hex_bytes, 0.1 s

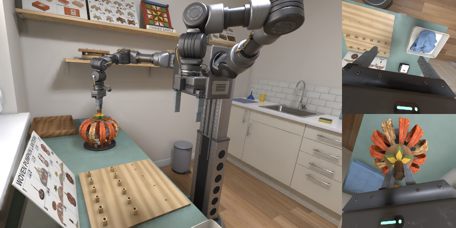R -463 326 1281, 0 100 -1, -17 -1 -99, 25. L 62 155 618, 0 100 0, 50 0 -87, 110. Base. Camera 598, 2 25 97, 100 -7 0

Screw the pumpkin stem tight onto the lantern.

8008008007FC7F97FA988800800800800800800000800800800
